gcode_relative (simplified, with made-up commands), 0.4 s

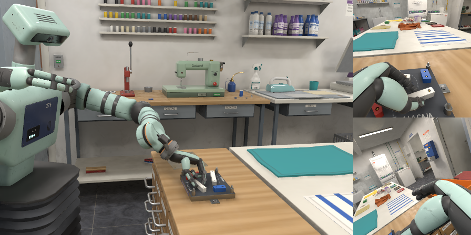R 350 -309 331, 54 78 -30, 84 -54 10, 81, tips 13 -10 103, 18 89 104, 3 90 105. L 634 -65 29, 37 -55 -74, -83 -56 -1, 4, tips 13 -28 105, 13 -52 106, 5 -37 61. Base. Camera 687 -917 411, -14 97 -22, 99 14 2

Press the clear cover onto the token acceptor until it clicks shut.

T1 G91 G1 X0.0 Y-0.3 Z-0.1
T2 G91 G1 X-4.0 Y13.8 Z27.9 A0.0 B0.0 C-0.2 S9.5
T2 M100 (thumb) -0.1 5.4 0.1
T2 M100 (index) 0.0 -3.7 0.1
